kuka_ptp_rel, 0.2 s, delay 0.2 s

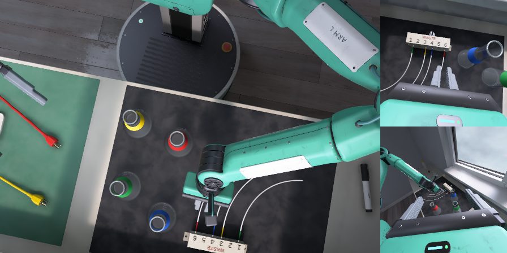R joints 69 32 -25 118 -90 79 12, 524 -74 455, 32 86 -40, 92 -38 -10, 110. L joints -51 135 33 122 -115 47 87, 580 281 114, 48 4 -88, 7 -100 -1, 14. Torso joints 643. Camera 507 229 1073, -11 -4 -99, -30 95 0

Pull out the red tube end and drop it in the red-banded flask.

R: PTP_REL {A1 0.02, A2 0.01, A3 0.01, A4 0.08, A5 0.00, A6 0.01, A7 0.07}
L: PTP_REL {A1 -4.26, A2 1.54, A3 0.42, A4 -3.94, A5 -1.88, A6 -1.57, A7 1.45}
